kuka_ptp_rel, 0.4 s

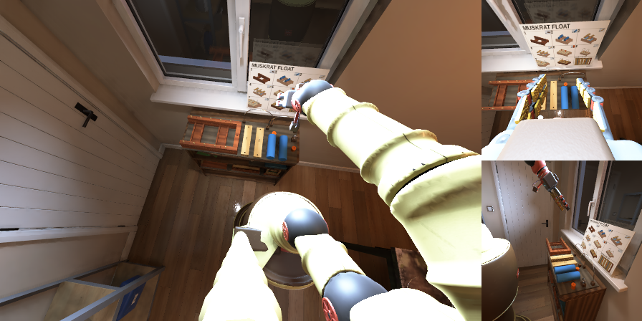R joints -11 -34 33 121 -22 21 30, 497 57 515, 65 -1 -76, -1 -100 0, 68. Torso joints 420. Base. Camera 28 199 1025, 36 4 -93, 12 -99 0

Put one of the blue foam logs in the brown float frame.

PTP_REL {A1 -0.05, A2 -0.03, A3 -0.14, A4 -0.24, A5 0.31, A6 0.41, A7 -0.30}
SET_torso({t1 -28.4})
